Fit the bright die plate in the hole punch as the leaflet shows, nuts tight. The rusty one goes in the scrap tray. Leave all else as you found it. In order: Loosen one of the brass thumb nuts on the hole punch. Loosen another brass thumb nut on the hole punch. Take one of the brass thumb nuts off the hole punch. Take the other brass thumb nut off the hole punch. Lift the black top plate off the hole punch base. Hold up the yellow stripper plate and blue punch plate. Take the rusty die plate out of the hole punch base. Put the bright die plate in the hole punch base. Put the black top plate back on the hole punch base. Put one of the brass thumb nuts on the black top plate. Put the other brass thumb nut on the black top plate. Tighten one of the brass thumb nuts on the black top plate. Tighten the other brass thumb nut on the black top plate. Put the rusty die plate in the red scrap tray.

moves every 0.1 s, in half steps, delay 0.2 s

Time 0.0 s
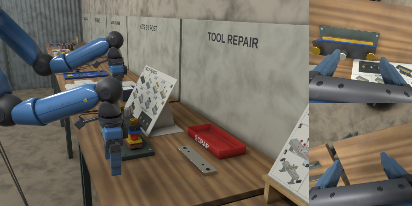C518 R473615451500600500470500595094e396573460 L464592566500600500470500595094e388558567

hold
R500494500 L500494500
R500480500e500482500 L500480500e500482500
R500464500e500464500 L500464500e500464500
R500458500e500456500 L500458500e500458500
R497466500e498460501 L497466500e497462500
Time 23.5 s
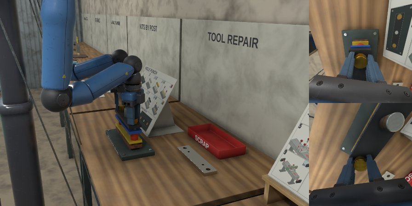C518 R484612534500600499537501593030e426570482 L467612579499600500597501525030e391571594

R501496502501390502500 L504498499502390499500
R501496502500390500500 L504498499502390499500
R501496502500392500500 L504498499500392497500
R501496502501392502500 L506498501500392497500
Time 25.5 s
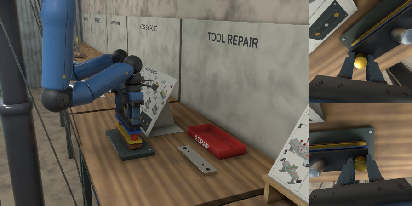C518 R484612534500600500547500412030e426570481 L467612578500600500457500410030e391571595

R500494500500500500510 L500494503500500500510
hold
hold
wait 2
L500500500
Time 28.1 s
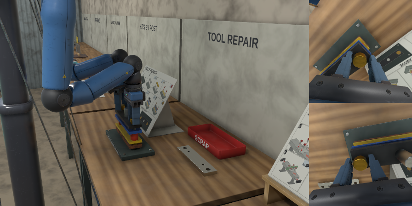C518 R484612534500600499473501596040e426570482 L467611579500600500562500579040e391571594

R500500500500608500500 L499500498500608500500
R500500500500608500500 L499500498500608500500
R500500500500608500500 L500500500500608500500
R500500500500608500500 L500500500500608500500
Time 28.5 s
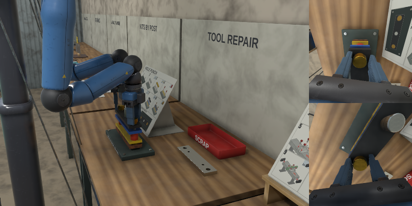C518 R484612534500600500553500585040e426570482 L467611578500600500600500507040e391571594

R500500500500584500500 L500500500500584500500
R498498501502540499500 L500500500500540500500
hold
R500500500500500500500
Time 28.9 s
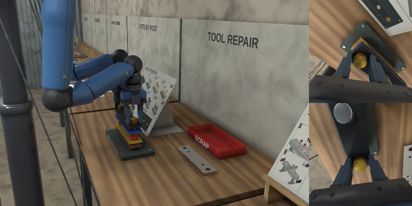C518 R484612534500600500597500525040e426570482 L467612578500600500578500437040e391571594

R500500500500500500460 L500500500500500500460
R500500500
hold
hold
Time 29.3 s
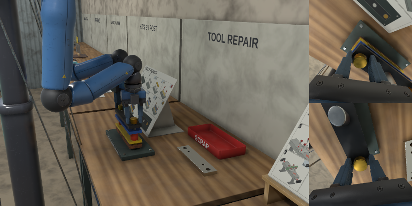C518 R484612534500600500598500521040e426570482 L467612578500600500575500433040e391571594

hold
hold
R502500499500474500500 L500500500499474498500
R502500499500430500500 L500498500500430500500
R502500499500402500500 L502498499500402500500
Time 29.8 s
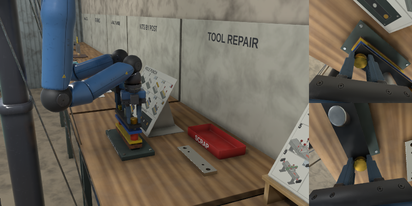C518 R484612534500600500598500521030e426570481 L467612579499600500575501433030e391571594

R502498499500392500500 L502498499500394500500
R503498500500390500500 L502498499500392500500
R503498500500390500500 L502498499502390499500
R503498500500392500500 L502498499502390499500
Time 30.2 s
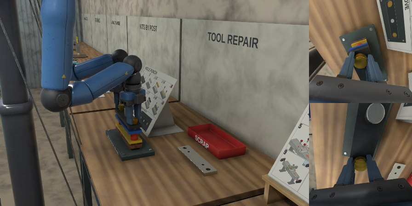C518 R484612534500600500564500577030e426570481 L467612579499600500600501493030e391571594

R503498500500392500500 L504498499500392500500
R503498500500392500500 L504498499499392498500
R501498502500392500500 L504498499500392497500
R501498502500392500500 L504498499502392499500
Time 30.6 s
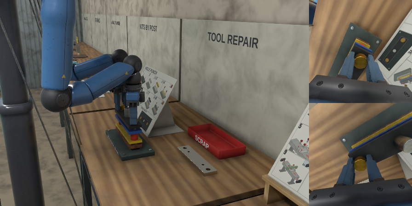C518 R484612534500600500486500599030e426570482 L467612579499600500572501570030e391571594

R501498502500390500500 L506496501502390499500
R501498502500390500500 L506496501502392499500
R501496502500392500500 L506496501502392499500
R501496502500392500500 L504496502502390499500
